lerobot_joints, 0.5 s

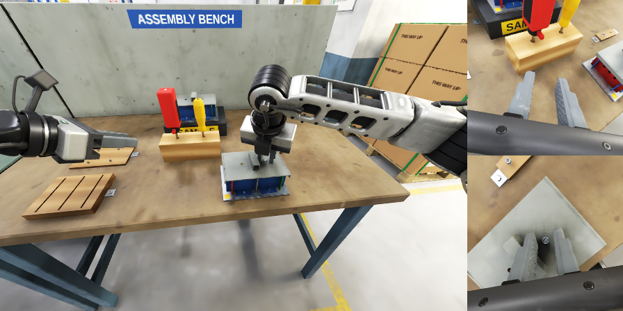R joints 90 22 -82 100 -109 100 95, 481 -65 86, 32 -12 -94, -35 -94 0, 21. L joints 94 94 -86 134 -99 40 16, 434 263 161, 73 -42 -54, -50 -87 0, 27. Torso joints 338. Base. Camera 126 4 373, 78 4 -63, 5 -100 0
{"right_j1.pos": 89.7, "right_j2.pos": 21.9, "right_j3.pos": -82.1, "right_j4.pos": 99.5, "right_j5.pos": -109.2, "right_j6.pos": 99.9, "right_j7.pos": 94.7, "right_grip.pos": 19, "left_j1.pos": 93.9, "left_j2.pos": 93.5, "left_j3.pos": -86.2, "left_j4.pos": 133.6, "left_j5.pos": -98.5, "left_j6.pos": 39.6, "left_j7.pos": 16.2, "left_grip.pos": 24, "t1.pos": 338.3, "forward.pos": 0.0, "left.pos": 0.0, "turn_left.pos": 0.0}

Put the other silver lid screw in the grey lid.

{"right_j1.pos": 97.0, "right_j2.pos": 19.7, "right_j3.pos": -83.5, "right_j4.pos": 89.1, "right_j5.pos": -103.7, "right_j6.pos": 98.5, "right_j7.pos": 87.5, "right_grip.pos": 19, "left_j1.pos": 93.9, "left_j2.pos": 93.5, "left_j3.pos": -86.2, "left_j4.pos": 133.6, "left_j5.pos": -98.5, "left_j6.pos": 39.7, "left_j7.pos": 16.2, "left_grip.pos": 24, "t1.pos": 337.8, "forward.pos": -0.1, "left.pos": 0.0, "turn_left.pos": 0.0}
